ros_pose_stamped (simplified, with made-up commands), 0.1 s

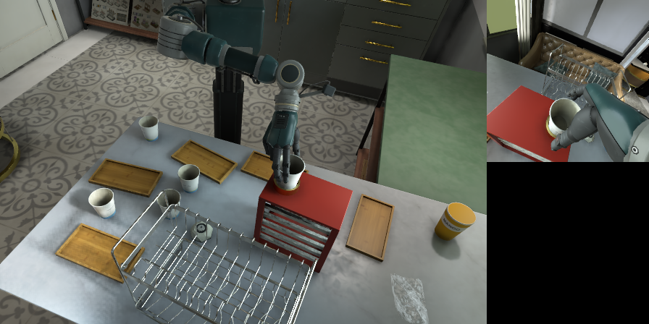R 658 165 325, 21 23 -95, 88 -46 8, 95, tips 15 -9 124, 24 102 126, 6 101 126, -10 41 65, -21 39 58. Base. Camera 1241 6 947, -69 5 -73, 2 100 5
pose: {position: {x: 0.6583, y: 0.1655, z: 0.3247}, orientation: {x: -0.840, y: -0.519, z: -0.153, w: 0.044}}
gripper: {position: 0.0952}
thumb: {thumb_x: 0.0146, thumb_y: -0.0086, thumb_z: 0.1241}
index: {index_x: 0.0236, index_y: 0.1019, index_z: 0.1255}
middle: {middle_x: 0.0064, middle_y: 0.1015, middle_z: 0.1256}
ring: {ring_x: -0.0095, ring_y: 0.0405, ring_z: 0.0647}
little: {little_x: -0.0213, little_y: 0.0393, little_z: 0.0580}
base: {forward: 0.0000, left: 0.0000, turn_left: 0.000}

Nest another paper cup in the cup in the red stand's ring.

pose: {position: {x: 0.6585, y: 0.1651, z: 0.3352}, orientation: {x: -0.840, y: -0.518, z: -0.153, w: 0.044}}
gripper: {position: 0.0949}
thumb: {thumb_x: 0.0147, thumb_y: -0.0086, thumb_z: 0.1241}
index: {index_x: 0.0235, index_y: 0.1018, index_z: 0.1258}
middle: {middle_x: 0.0064, middle_y: 0.1018, middle_z: 0.1255}
ring: {ring_x: -0.0096, ring_y: 0.0406, ring_z: 0.0655}
little: {little_x: -0.0211, little_y: 0.0393, little_z: 0.0584}
base: {forward: -0.0001, left: 0.0000, turn_left: 0.000}
